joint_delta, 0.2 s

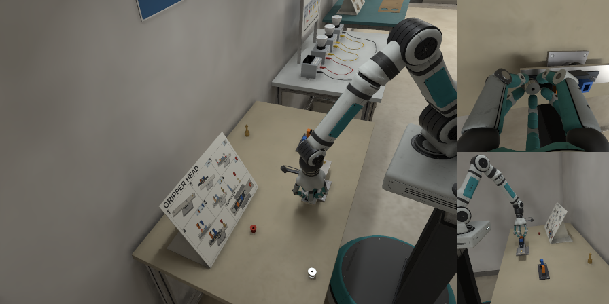R joints -45 28 119 -14 40 -169, 387 272 92, 3 -19 -98, -72 -69 12, 33, tips 0 -25 146, 24 -8 146, 13 20 146, -15 20 147, -23 -8 147. Torso joints 758. Base. Camera 113 1067 1004, 49 -59 -64, -82 -57 -9

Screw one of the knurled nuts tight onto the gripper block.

R501501501500496500491t500504500i496502500m498497500r502496500l505502500 B500500500
